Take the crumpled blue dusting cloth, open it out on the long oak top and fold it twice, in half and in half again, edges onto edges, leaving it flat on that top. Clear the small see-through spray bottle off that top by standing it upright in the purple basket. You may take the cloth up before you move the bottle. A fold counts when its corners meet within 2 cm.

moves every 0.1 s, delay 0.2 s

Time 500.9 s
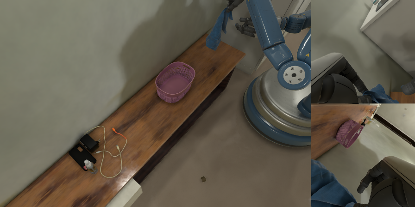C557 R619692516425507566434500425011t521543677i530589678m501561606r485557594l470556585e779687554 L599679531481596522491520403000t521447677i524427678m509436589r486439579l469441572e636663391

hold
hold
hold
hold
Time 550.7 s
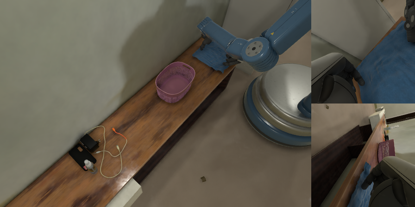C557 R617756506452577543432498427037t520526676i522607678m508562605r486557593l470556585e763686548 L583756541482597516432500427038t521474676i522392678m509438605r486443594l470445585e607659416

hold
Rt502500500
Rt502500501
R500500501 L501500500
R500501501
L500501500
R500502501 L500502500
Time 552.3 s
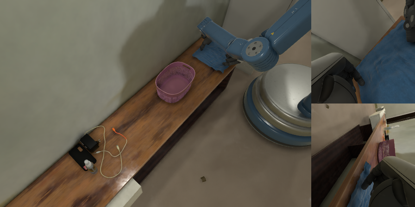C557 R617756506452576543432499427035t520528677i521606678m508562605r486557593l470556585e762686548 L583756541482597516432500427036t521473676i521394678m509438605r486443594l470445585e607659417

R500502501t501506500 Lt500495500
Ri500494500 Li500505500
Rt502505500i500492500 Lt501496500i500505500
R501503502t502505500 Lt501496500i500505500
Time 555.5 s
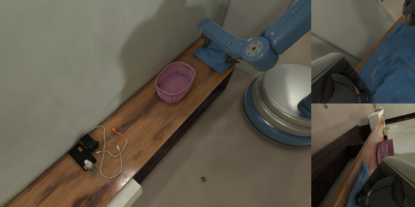C557 R616756506451576542432497426000t521559677i525574679m509562597r486557586l470557578e762686548 L583756541482597516432500427000t522443677i530430678m509439601r486443590l470445582e607659417

Rm500500496r500501496l500501497 Lr500500496
Rm500500496r500501496l500501497 L500501500m500500496r500499496l500499497
Rm500501496r499501497l500501497 Lm500500496r500499496l500499497
Rr499502498l500501498 Lm500500496r500499496l500499497
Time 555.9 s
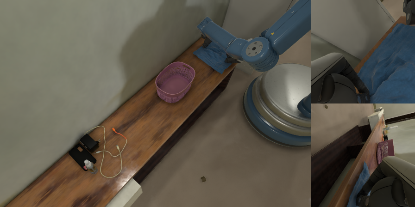C557 R616756506451576542432497426000t521560677i523574679m509562592r486558582l470558574e762686548 L583756541482597516432500427000t519443677i524429678m509439596r486443586l470443577e607659417

Rm500502498l500501499 Lm500499496r499499496l500499497
Rr500502499 Ll500499497
Rr500502499 L500502500m500498498r499498498l500499498
Lm500498498l500499499
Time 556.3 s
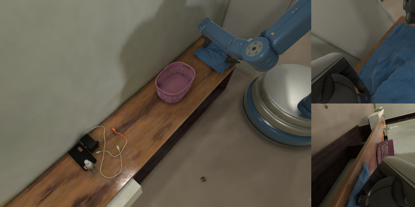C557 R616756506451576542432497426000t521560677i523574679m509564589r486561579l469560572e762686548 L583756541482597516432500427000t519443677i524429678m509437590r486441580l469441573e607659417

R502504502 L500501500r500498499
Lr500498499
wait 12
R502501502 L500499499
R501498501 L500496499
R500492500 L499490498
R499486498 L499484497t504479493i503520492l500500499
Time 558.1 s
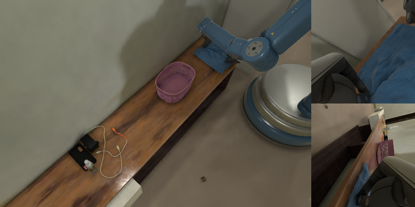C557 R616756506451576542432498426000t521560677i523574679m509564589r486561579l469560572e762686548 L582756541482597516432500427000t519443677i524429678m509436589r486439579l469441572e607659417

R498481497 L498481497t504486495i502513495m500500499
R498482497 L499482497500501500500t504483495i503516494
R498486497t501500500i500499500m500500501r500500501 L499486498t504481494i503519493l501500500
R499491498t500499499i500501500m500498507r500498506l501498505 L500490499t504478492i503521491m500500501
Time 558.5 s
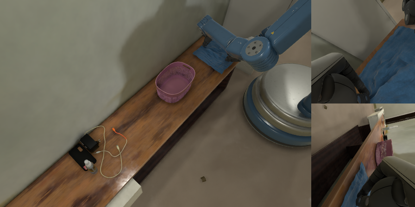C557 R616751505452577542432498426000t521560677i523574679m509564589r486561579l469560572e761685550 L582750540482597517432500427000t519443677i524428678m509436589r486439579l468441572e605655414

R500495499t500498499m500498510r500497509l501497508 L500495499t503497499i500498500m500501506r500502504l502501504
Rt501501499m500498511r500497510l501497508 Li496496501m500502510r500503508l502503507
Rt501505498i501495498m500500506r500499505l501499504 Lm500502511r500503510l501503509
Rt502513495i503487495m500500501r499500500l501500500 Lt505487496i498510496m500500501r500500501l500500501
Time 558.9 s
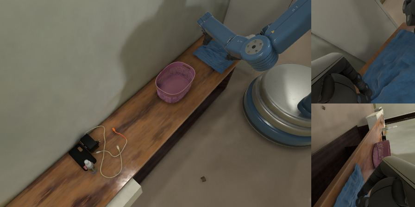C557 R615748505452577543432498426000t520557677i523576679m509562597r486559586l469557578e761685550 L581747540482597517432500427000t519442677i531431678m509437592r486440581l469442574e604654413

Rt502515495i503485495m500500496r499500496l501501497 Lt504493498i501506498m500500496r500499496l501499497
Rt501506498i501493498r500500496l501501497 Lt503496499i501503499m500500496r500499496l501499497
Rt500502499i500497499m500500496r500501496l501501497 Lm499500500r499500500l501500500
Ri500498499m500501496r500501497l500501497 Lm500500502r500500502l500500502
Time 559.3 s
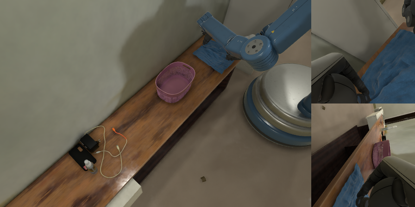C557 R615748505452577543432498426000t521559676i525574679m509562598r485558587l470557579e761685550 L581747540483597517432500427000t519442676i524426679m509438595r486441584l470443576e604654413

Rm500501498l500500499
Rr500501500 Lr500500501
Rm500500502r500500501l501499501 Lm500500501
Rl501500501 Lt502497499
Rr500500501l501500501
Li501503499
Re501502495
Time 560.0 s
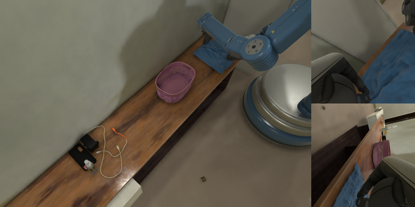C557 R615748505452577543432498426000t521558676i524575678m509563596r486559585l470557577e761685550 L581747540483597517432500427000t519442676i524425679m509438597r486441586l469443578e604654413

Re505506485 Lt502497498
Rt500502499e509509476
R501499499e510510472
Re510510470
Re509509469 Li500502499
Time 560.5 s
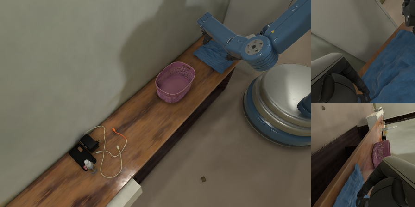C557 R615748505452577542432498426000t521558676i524575678m509563596r486559586l470557577e764688542 L581747540483597517432500427000t519442676i525426679m509438597r486441586l469443578e604654413

R501499499e508507469
Re507506469
Re505505475
hold
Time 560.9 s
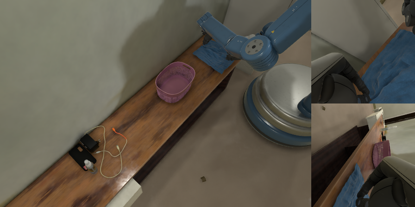C557 R615748505452577542432498426000t521557676i524575678m509563596r486559586l470557577e768691531 L581747540483597517432500427000t519442675i525425678m509438597r486441586l469443578e604654413

hold
hold
Lt501498499
hold
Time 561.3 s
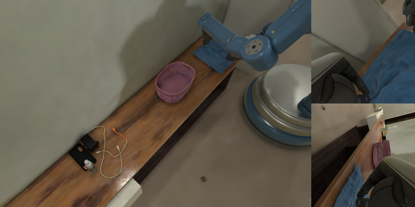C557 R615748505452576543432498427000t521557676i524575678m509563596r486559586l470557577e769692527 L581747540483597517432500427000t519443675i525426678m509438597r486441586l469443578e604654413

Li501502500
Rt500495501i499506502m500499502r500499502l501500502 Lt502505501i500494501m500500501r500501501l501501501
R501499500499500499500t500475502i498526503m500499506r500500503e495497509 Lt501522502i498479502m500500505r500502504l500500502
R501499500498500498500t500460501i498535501m500500508r499501505l500500504e492496516 L501498500499500500500t502531502i497467502m500500508r500503505l500500504
R501498502497500497500t500463499i498533499m500500507r499501505l500500504e490495520 L501499500499499499500t500534500i497469500r500502505l500500504
R501499501495500495500t500477499i499520498m500500503r500500503e488494519 L501499500499499499500t500521499i498480498r500500503
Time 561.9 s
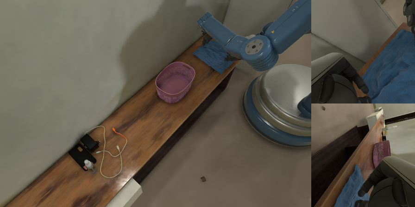C557 R615748505453578542432498427033t521528678i522603681m509562603r486559589l470557581e768691530 L581747540483597516432500427027t521467677i523400681m509438603r486444590l469443581e604654414

R500498502495500495500t500492499i499511498m500500501r500499502l500499502e487493520 L500499499499499498500t500509499i499490498r500499502l500500502
R501498501495501495500e486492521 L500498499498500498500r500499502l501501502
R501499502495501494500t501501500i500502499r500499501l501499501 Li500499500
R501498502494500494500r500499501l501499501e486491520 L501499500498500499500t501499500
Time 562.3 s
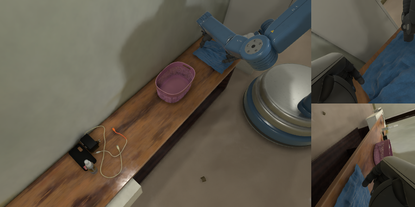C557 R616748505458583537432498427055t521514676i521618679m509562605r486558592l469556583e764689538 L581748539485598514432500426048t521481676i522386679m509438605r486443593l469444584e603654414

R501498501494500494500i500499500r500499501e485491521 Lt500499500i500501500
R502499502494500495500r500499501e486490522 L501499500499499498500
R501499502495500495500t500501500e486490519 L501499499499499498500
R501499502495500494500i500499500e485489519 L501499499498499498500i500501499
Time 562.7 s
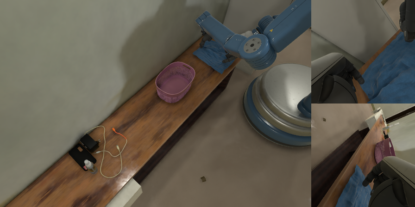C557 R616748505465588531431498427054t521515676i521618678m509562605r486557593l470555584e759685546 L582748539487598512433500426047t521480676i522386679m509438605r486443594l470444585e603654416

R501499501494500494500e484489518 Lt500499500
R501498502494500494500e485488518 L501499500498500499500
R501498502494500495500e486488516 L501499500499500499500
R501498502495500495500 L501499500499500498500
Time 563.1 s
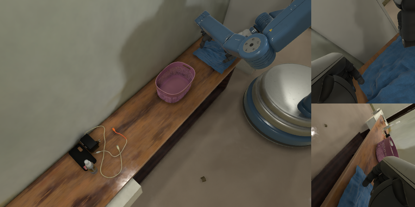C557 R617749506472593525431499428053t521515676i521617678m509562605r486557594l470555584e754681553 L582748539489599510433500426046t521480676i522388678m509438605r486443594l470444585e602654417

R501499503495501494500 L501499499499499498500
R500499501495501494500 L501499500498499498500
R500499501495500494500 L501499499
R501499501495500495500e488491509 L501499499498500499500
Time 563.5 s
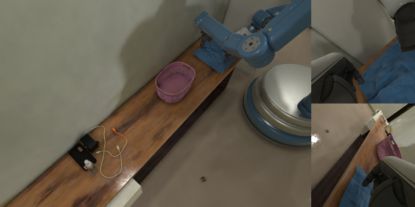C557 R617749506480596518430499428053t521515676i521617678m509562605r486557594l470555584e750678556 L582748539492599508434500425046t521479676i522387678m509438605r486443594l470444585e602654418

R502498502494500495500e488489513 L500499499498500499500
R501499502495500495500e487489513
R501499502495500496500e488489511 L501499500499499499500
R501499501497500497500
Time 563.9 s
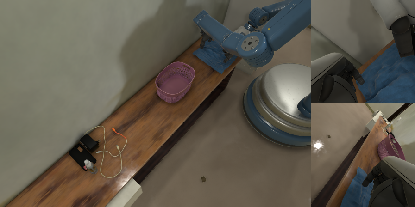C557 R618749506487599511431499428053t521515676i521617678m509562605r486557594l470555584e746675560 L582749539493600505434499425046t521479676i522387678m509438605r486443594l470444585e601654419

R501499499500500500500 L500499500500500501500
L500497500501501501500
hold
hold
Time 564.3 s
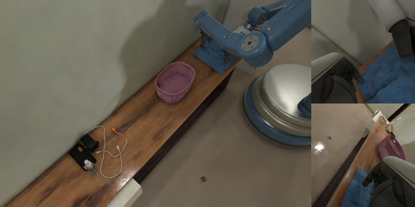C557 R618749506487599511431499428053t521515676i521617678m509562605r486557594l470555584e746675560 L582749539493600505434499425046t521479676i522387678m509438605r486443594l470444585e601654419

hold
R502498498501500502500t500504501i500497500 L501498499
R505497496503500503500t500507501i500494500 L502498499
R508496493506499506500t500510500i500491500 L503496498
R511495491508499509500t500511500i500490500 L505495496499500499500
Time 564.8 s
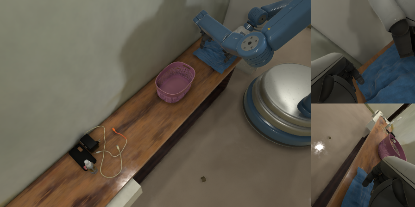C557 R618749506486598512431499428050t521517677i521616678m509562605r486557594l470555584e747676560 L582749538493600505434500425046t521479676i522387678m509438605r486443594l470444585e601654419

R515494488510499511500t500500499i500498500 L508494493
R518493486511499512500t500504499i500494499m500500499r500500499l500500499 L513495489499500499500
R520494485512499512500t500499500i500497500m500500501r500501500l501500500 L520496482499500499500
R521495485512499512500t500504500i500495500r500500501 L526497476499500498500
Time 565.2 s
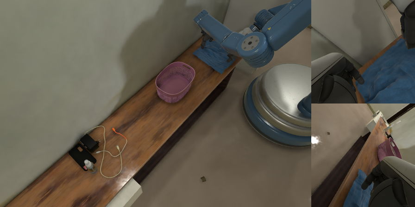C557 R623746502472593524432498427038t522525676i521607678m509562605r486557594l470555584e757681558 L585747536494600504434499425046t521479676i522387678m509438605r486443594l470444585e601653416

R523497484512499512500t500504500m500500501r500500501l500500501 L533498470499500498500
R524498485512499511500t500506499i500494499m500500499r500500499l500500499 L538499466498500498500
R524498486511499511500t500501500i500499500m499500500r500500499l500501500 L539501465498500498500
R521498487510499510500t500501500i500498500l501500500 L537504466498500498500
